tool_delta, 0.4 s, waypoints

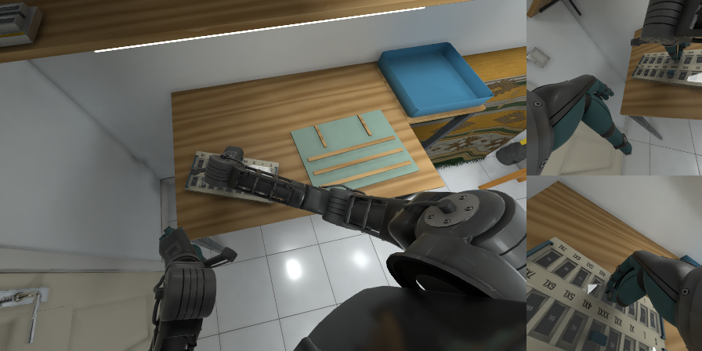R -112 719 359, 2 100 3, 17 -3 98, 8, tips 15 35 124, 24 58 126, 7 58 126, -10 43 56. L -180 576 54, 0 100 0, 71 0 -71, 96, tips 15 12 123, 21 -106 124, 4 -106 125, -13 -107 122. Base. Head -45 66. Camera 756, 0 91 41, 100 0 0

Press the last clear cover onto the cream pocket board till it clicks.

R500500497500500500538t500477500i500524499m500524499r500498505 L500500500 B500500500 E501500
